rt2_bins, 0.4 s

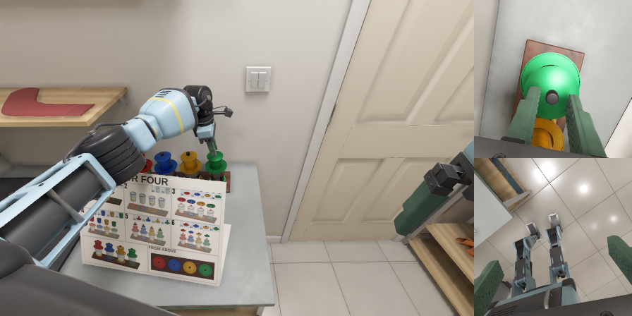R 300 -198 414, 0 0 -100, -14 -99 0, 110. L 666 254 178, 5 -16 -99, -96 -28 0, 28. Base. Head 15 40. Camera 135 22 620, 74 20 -64, 26 -97 0

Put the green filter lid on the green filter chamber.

0 128 128 128 128 128 128 0 114 142 176 128 128 128 114 128 128 128 128 128
